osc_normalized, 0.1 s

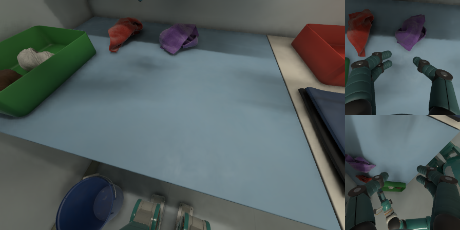R 469 -195 259, -18 48 -86, -94 -33 1, 59, tips 0 -39 145, 12 38 147, -12 38 147. L 535 157 182, 51 0 -86, 0 -100 0, 44, tips 0 31 146, 12 -31 147, -12 -30 147. Base. Head 14 57. Camera 176 17 248, 52 13 -84, 25 -97 0

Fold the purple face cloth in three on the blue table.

[-0.007, -0.001, -0.040, 0.073, 0.021, -0.047, 0.05, 0.000, 0.000, 0.000, 0.000, 0.000, 0.000, 0.000, 0.000, 0.000, 0.032, -0.001, -0.054, 0.000, 0.000, 0.000, 0.32, 0.000, 0.000, 0.000, 0.000, 0.000, 0.000, 0.000, 0.000, 0.000, 0.000, 0.000, 0.000, 0.000, 0.000]
